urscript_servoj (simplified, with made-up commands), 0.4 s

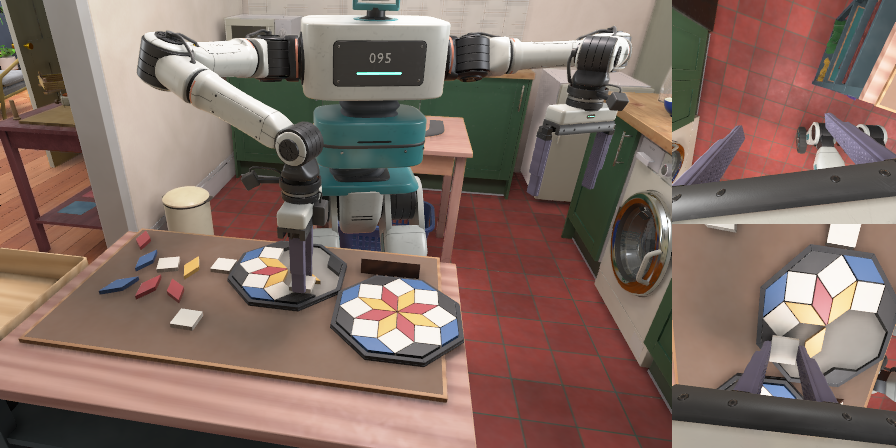R joints 99 37 -115 98 -85 70 -16, 473 -186 49, 0 0 -100, -96 28 0, 40. L joints 114 81 -106 123 -82 95 -127, 350 360 167, 0 0 -100, 20 -98 0, 128. Torso joints 254. Base. Camera 1180 -199 545, -88 9 -48, 10 100 1
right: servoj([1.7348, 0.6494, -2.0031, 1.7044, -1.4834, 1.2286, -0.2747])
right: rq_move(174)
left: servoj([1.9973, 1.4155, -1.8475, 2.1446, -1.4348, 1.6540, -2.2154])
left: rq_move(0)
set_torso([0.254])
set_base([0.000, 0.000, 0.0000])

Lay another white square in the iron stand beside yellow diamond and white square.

right: servoj([1.7266, 0.6382, -2.0020, 1.7316, -1.4913, 1.2213, -0.2485])
right: rq_move(183)
set_base([0.000, 0.000, -0.0002])
